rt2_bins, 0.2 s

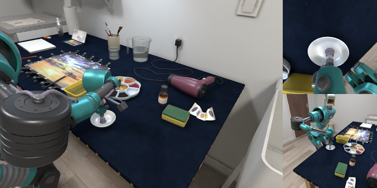R 298 -340 4, 3 0 -100, -86 -50 -3, 0. Camera 24 -730 454, 65 50 -57, 63 -78 3

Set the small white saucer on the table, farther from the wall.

0 128 128 128 128 128 128 0
